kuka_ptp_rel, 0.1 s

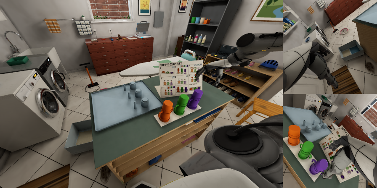R joints 53 133 -67 112 139 -43 -36, 389 -624 263, 0 0 -100, 95 32 0, 89, tips 10 -2 134, 26 103 136, 7 104 136, -11 44 71. L joints -14 72 41 134 77 -89 28, 425 524 250, 0 0 -100, -100 0 0, 104, tips 9 10 133, 25 -112 135, 6 -113 135, -11 -113 131. Torso joints 731. Base. Head -27 40. Camera 128 -39 579, 68 -35 -64, -45 -89 0

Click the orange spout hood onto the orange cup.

END
